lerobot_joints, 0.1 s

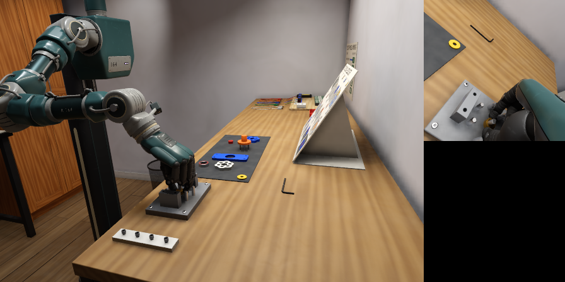R joints 15 56 -15 90 54 -56 6, 549 -397 34, -2 0 -100, 100 7 -2, 5, tips 15 32 125, 16 61 125, 6 44 67, -10 42 60, -21 41 54. Torso joints 711. Base. Camera 832 -896 318, -35 89 -30, 94 35 -6
{"j1.pos": 14.9, "j2.pos": 56.4, "j3.pos": -15.0, "j4.pos": 90.2, "j5.pos": 54.3, "j6.pos": -56.4, "j7.pos": 5.5, "grip.pos": 5, "thumb_x.pos": 15.5, "thumb_y.pos": 32.4, "thumb_z.pos": 124.7, "index_x.pos": 15.8, "index_y.pos": 61.2, "index_z.pos": 125.4, "middle_x.pos": 6.3, "middle_y.pos": 43.9, "middle_z.pos": 66.9, "ring_x.pos": -9.9, "ring_y.pos": 41.8, "ring_z.pos": 60.1, "little_x.pos": -21.2, "little_y.pos": 40.7, "little_z.pos": 54.0, "t1.pos": 711.0, "forward.pos": 0.0, "left.pos": 0.0, "turn_left.pos": 0.0}

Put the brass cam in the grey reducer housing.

{"j1.pos": 14.8, "j2.pos": 56.0, "j3.pos": -15.2, "j4.pos": 89.6, "j5.pos": 54.1, "j6.pos": -55.8, "j7.pos": 5.2, "grip.pos": 0, "thumb_x.pos": 16.1, "thumb_y.pos": 37.8, "thumb_z.pos": 123.5, "index_x.pos": 16.3, "index_y.pos": 56.1, "index_z.pos": 124.9, "middle_x.pos": 6.3, "middle_y.pos": 43.7, "middle_z.pos": 66.1, "ring_x.pos": -10.0, "ring_y.pos": 41.9, "ring_z.pos": 60.3, "little_x.pos": -21.4, "little_y.pos": 40.7, "little_z.pos": 53.4, "t1.pos": 711.0, "forward.pos": -0.2, "left.pos": -0.2, "turn_left.pos": 0.0}
